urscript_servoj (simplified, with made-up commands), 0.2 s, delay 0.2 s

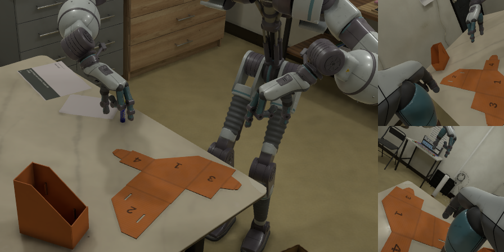R joints 98 62 -79 100 120 -54 -58, 693 -220 206, 4 21 -98, 17 96 21, 63, tips 22 1 153, 21 114 155, 8 54 93. L joints 60 61 -20 124 78 -74 3, 621 254 304, 4 -10 -99, -74 67 -9, 63, tips 22 -1 153, 21 -114 155, 9 -54 93. Torso joints 452. Base. Camera 1993 700 1153, -76 -38 -53, -49 87 6
right: servoj([1.7066, 1.0842, -1.3761, 1.7396, 2.1022, -0.9344, -1.0048])
right: rq_move(120)
right: set_thumb([0.022, 0.001, 0.153])
right: set_index([0.021, 0.114, 0.155])
right: set_middle([0.008, 0.054, 0.093])
left: servoj([1.0475, 1.0583, -0.3571, 2.1595, 1.3695, -1.2982, 0.0552])
left: rq_move(119)
left: set_thumb([0.022, -0.001, 0.153])
left: set_index([0.021, -0.114, 0.155])
left: set_middle([0.009, -0.054, 0.093])
set_torso([0.452])
set_base([0.000, 0.000, 0.0000])

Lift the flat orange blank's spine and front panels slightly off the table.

right: servoj([1.6746, 1.0669, -1.4033, 1.7203, 2.1038, -0.8976, -1.0520])
right: rq_move(141)
right: set_thumb([0.022, 0.008, 0.153])
right: set_index([0.021, 0.108, 0.155])
right: set_middle([0.009, 0.054, 0.093])
left: servoj([1.0125, 0.9377, -0.4437, 2.0462, 1.4466, -1.2407, -0.3065])
left: rq_move(144)
left: set_thumb([0.021, -0.010, 0.153])
left: set_index([0.021, -0.108, 0.155])
left: set_middle([0.009, -0.055, 0.093])
